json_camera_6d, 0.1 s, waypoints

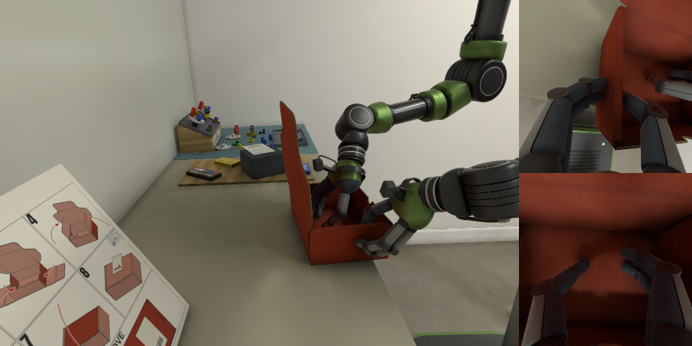R 145 105 762, -43 87 26, -23 -39 89, 44, tips 0 -31 145, 12 30 146, -12 31 146. L 200 132 623, -61 67 42, -8 -58 81, 4, tips 0 13 143, 12 -6 142, -12 -10 145. Base. Camera 399, -6 -93 -35
{"right": {"position": [0.145, 0.105, 0.762], "rotation": [-0.875, -0.318, -0.365, -0.232, -0.387, 0.893], "gripper": 0.044, "thumb": [0.000, -0.031, 0.145], "index": [0.012, 0.030, 0.146], "middle": [-0.012, 0.031, 0.146]}, "left": {"position": [0.200, 0.132, 0.623], "rotation": [-0.785, -0.464, -0.411, -0.078, -0.584, 0.808], "gripper": 0.004, "thumb": [0.000, 0.013, 0.143], "index": [0.012, -0.006, 0.142], "middle": [-0.012, -0.010, 0.145]}, "base": [0.000, 0.000, 0.000]}

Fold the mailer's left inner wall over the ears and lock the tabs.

{"right": {"position": [0.146, 0.115, 0.767], "rotation": [-0.880, -0.314, -0.356, -0.234, -0.366, 0.901], "gripper": 0.047, "thumb": [0.000, -0.030, 0.146], "index": [0.012, 0.030, 0.147], "middle": [-0.012, 0.038, 0.149]}, "left": {"position": [0.201, 0.137, 0.627], "rotation": [-0.800, -0.530, -0.281, -0.066, -0.388, 0.919], "gripper": 0.000, "thumb": [0.000, -0.009, 0.131], "index": [0.012, 0.000, 0.140], "middle": [-0.012, 0.014, 0.133]}, "base": [0.000, 0.001, 0.000]}
